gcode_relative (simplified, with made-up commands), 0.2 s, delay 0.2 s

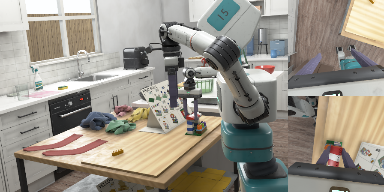R 268 -471 117, 1 0 -100, 93 -35 1, 47. L 324 183 372, 0 0 -100, 0 -100 0, 128. Base. Camera 258 1450 657, 14 -97 -20, -99 -12 -8

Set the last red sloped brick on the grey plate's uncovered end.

T1 G91 G1 X-0.3 Y0.2 Z0.3 A0.0 B0.0 C0.0 S35.6
